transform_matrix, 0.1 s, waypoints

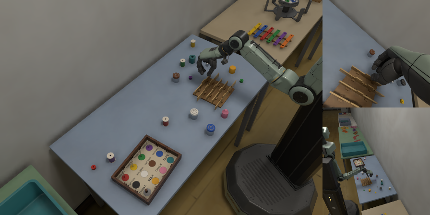R 316 -448 120, 1 0 -100, 50 -87 0, 13, tips 20 40 149, 30 72 150, 8 72 150, -13 49 80. Base. Camera 916 355 1025, -25 -59 -77, -90 43 -4
matrix: 0.865 0.501 0.005 0.316 0.501 -0.865 0.000 -0.448 0.004 0.003 -1.000 0.120; gripper: 0.013; thumb: 0.020 0.040 0.149; index: 0.030 0.072 0.150; middle: 0.008 0.072 0.150; ring: -0.013 0.049 0.080
base: 0.000 0.000 0.000

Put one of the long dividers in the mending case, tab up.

matrix: 0.870 0.493 0.003 0.289 0.493 -0.870 0.001 -0.444 0.003 0.001 -1.000 0.105; middle: 0.008 0.073 0.150
base: 0.000 0.000 0.001
